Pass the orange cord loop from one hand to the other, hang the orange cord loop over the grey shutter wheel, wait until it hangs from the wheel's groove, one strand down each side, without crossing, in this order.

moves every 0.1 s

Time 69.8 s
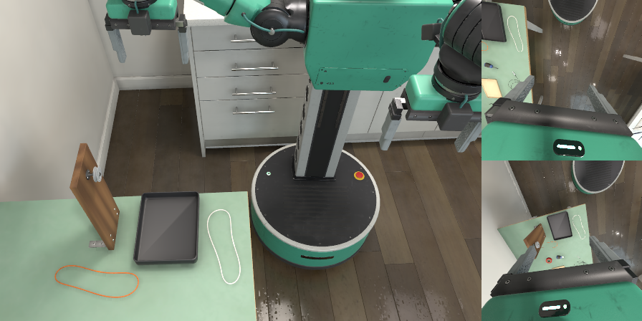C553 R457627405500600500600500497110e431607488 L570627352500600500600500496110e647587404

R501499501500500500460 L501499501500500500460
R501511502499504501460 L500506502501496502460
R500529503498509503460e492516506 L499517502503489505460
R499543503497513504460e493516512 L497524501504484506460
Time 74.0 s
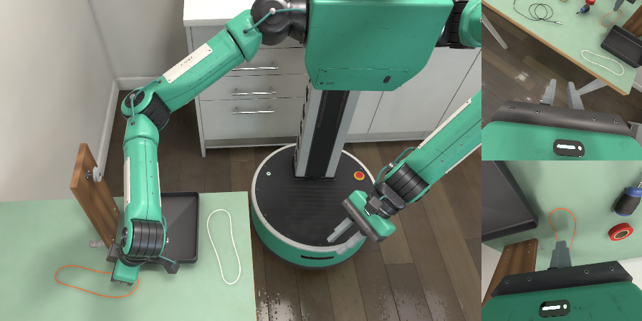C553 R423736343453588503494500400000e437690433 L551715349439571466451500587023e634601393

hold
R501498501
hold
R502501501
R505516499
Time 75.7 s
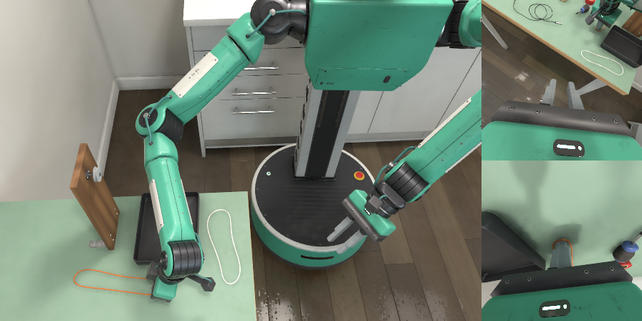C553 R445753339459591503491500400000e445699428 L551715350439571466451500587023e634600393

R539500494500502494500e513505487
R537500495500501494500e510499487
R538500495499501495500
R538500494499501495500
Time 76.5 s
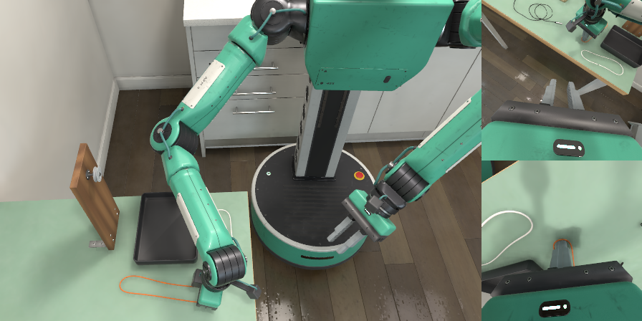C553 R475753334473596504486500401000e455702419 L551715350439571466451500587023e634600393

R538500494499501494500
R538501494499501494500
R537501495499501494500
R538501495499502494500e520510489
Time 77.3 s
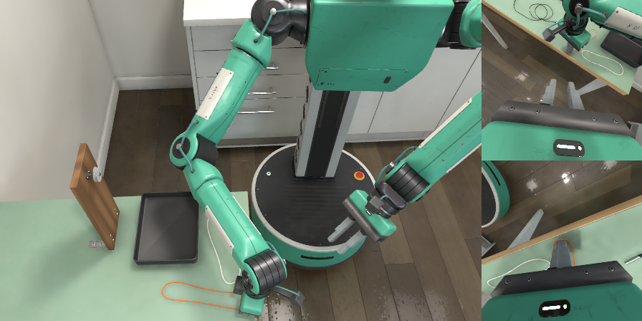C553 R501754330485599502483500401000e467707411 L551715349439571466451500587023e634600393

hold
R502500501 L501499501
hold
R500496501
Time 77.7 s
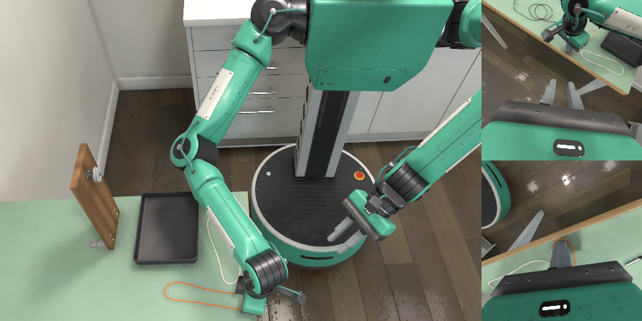C553 R502754330486599502483500401000e468707411 L551715350439571466451500587023e634600393

R495477500e493487496
R489458500499501499500e485476495
R488456500498501493500
R490467501497501486500
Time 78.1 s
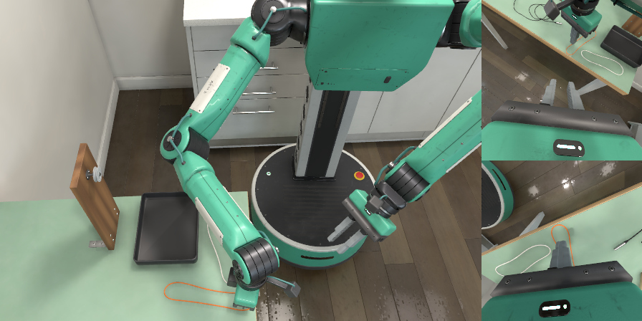C553 R499740329493600501482499402000e463701411 L551715350439571466451500587023e634600393

R491474500496502482500
R491476500495502481500
R491475500495502481500
R492475501495501481500
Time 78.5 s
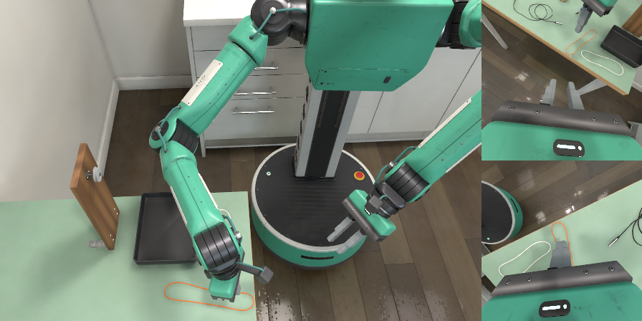C553 R494730329520598494479498402000e455700417 L551715349439571466451500587023e634600393

R493474501495501481500
R494475502495502481500 L499500500
R495474503495502481500 L489508494500501501500
R497474503495502482526 L477516488500503501500
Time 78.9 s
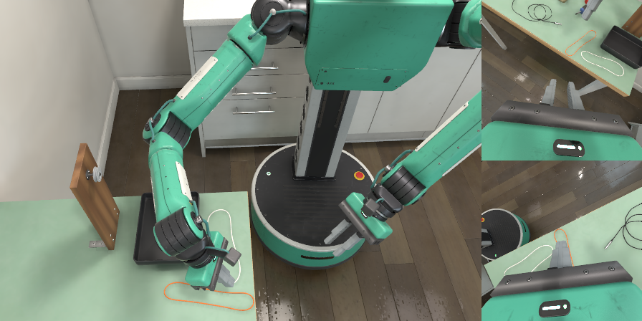C553 R492719330545588486476497403001e450700423 L547717348438571466452500588023e633602392

R499474503495502482500 L471520485500504500500
R500472504495501481500 L470520485499504500500
R501471506495501481500e500510509 L470519486499503500500
R503470507495501481500 L471519486500503500500
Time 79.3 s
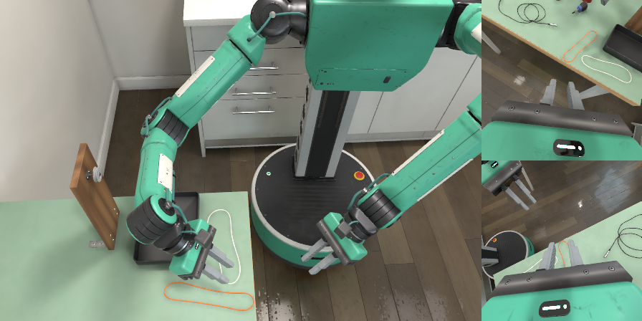C553 R491707331567572480473497404026e448703428 L534726341436571470457500590023e627616386

R506471508495502481500 L471519485500504500500
R506470508495502481500 L472520484500504501500
R507470508495501481500 L471520485499503501500
R506470508495501481500 L471519485499503501500
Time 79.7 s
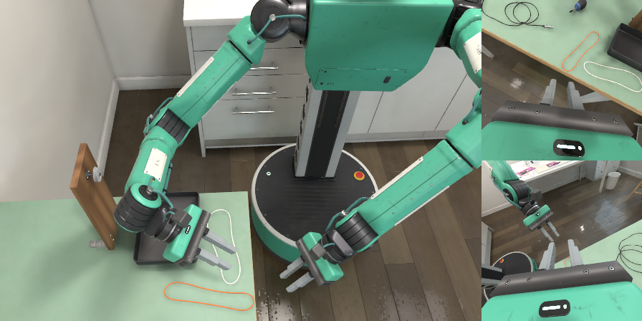C553 R494695334583549474471498404026e448708432 L522735334434570473462500593023e622632381

R506469509495502481500 L470519486499503500500
R506471509496501483500 L473518486500503500500
R504481506497501489500 L483511492
hold
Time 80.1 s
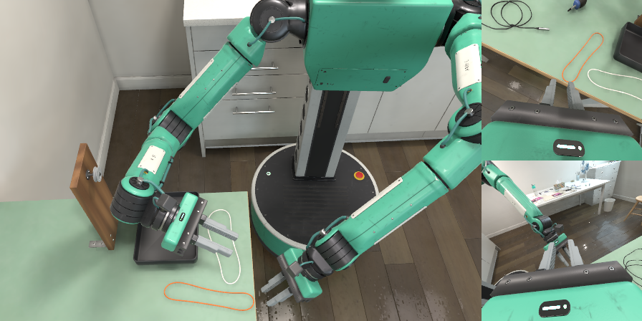C553 R495686337590531470468500405026e449713435 L512741329434571476465500594023e616649380

R502498502500500499500
hold
R501499501 L501499501
hold
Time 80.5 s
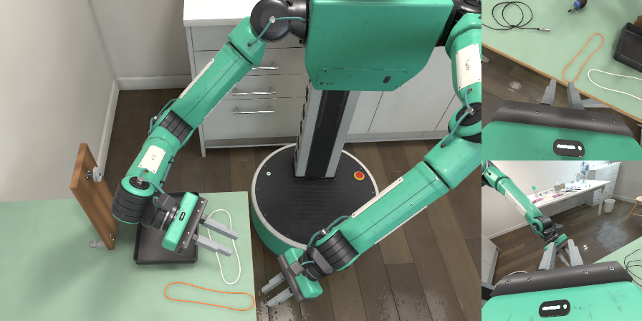C553 R495686337591530470469500405026e449713435 L512741329433570476465500594023e616648380

R502499500
hold
R502499501
hold
hold
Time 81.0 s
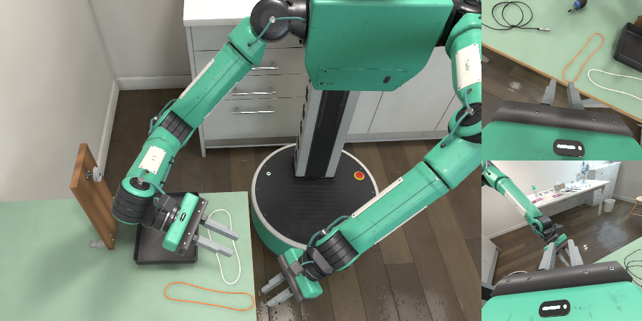C553 R495686337590530470469500405026e450713435 L512741329433570475465500594023e616648380

R501499501 L483509496500499500500
L466519492500498500500
L466523494500498500500
L479518495499498500500e479537511
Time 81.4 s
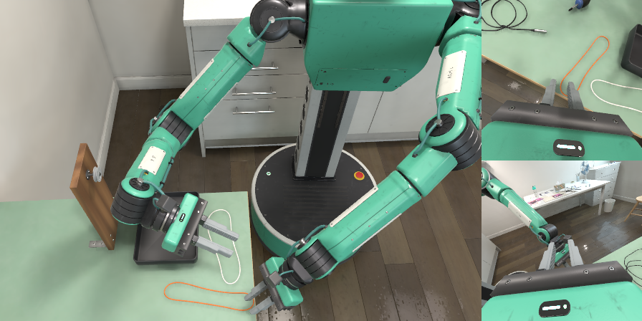C553 R495686336591530470469500405026e450713435 L501749326434571474463500593023e606660383

L492514498e490529507
L499512501e496524504
L502506501
L501503501
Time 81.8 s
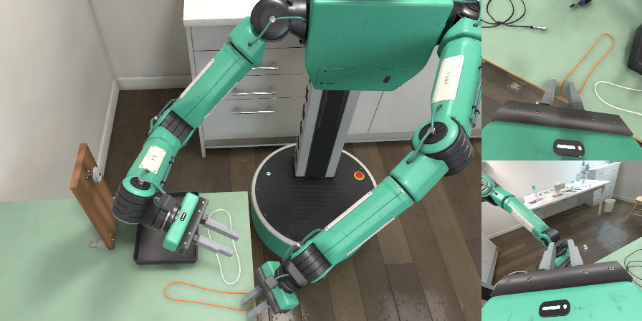C553 R495686337590531470469500405026e450713435 L500752325434570473463500593024e605667385

hold
hold
L500503501500500499497
hold
hold
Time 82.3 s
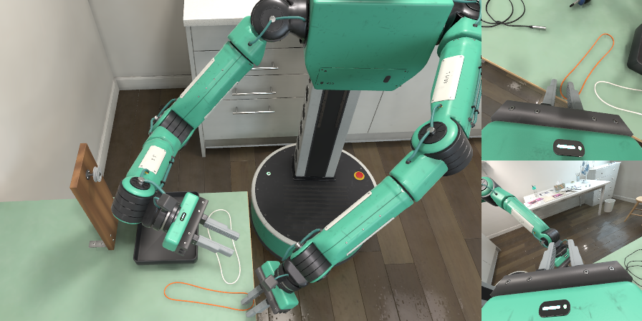C553 R495686337590530470469500405026e450713435 L500752326434571474463500593021e605668385

L501503500499500500497
hold
L501503500500499500497
hold
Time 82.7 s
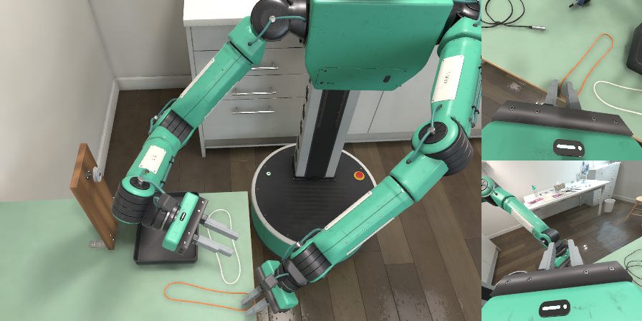C553 R495686337590530470469500405026e450713435 L500752326434570474463500593016e605668385

L501503499500500499497
hold
L501503500499500499497
hold
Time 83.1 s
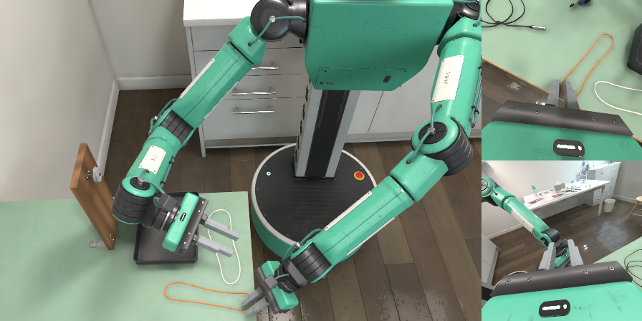C553 R495686337590530470469500405026e450713435 L500752326434570474463500593011e605668385

L501503500500500500497
hold
L501503499500499500497
hold
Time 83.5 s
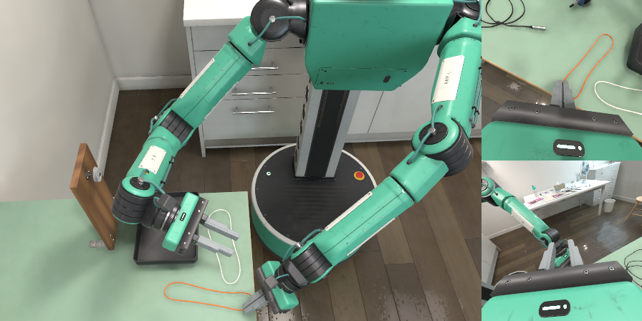C553 R495686337590531470469500405026e450713435 L500752326434570474463499593001e605668385

hold
L501502500500500499500
L500498501500501499500
L500493501499503499500
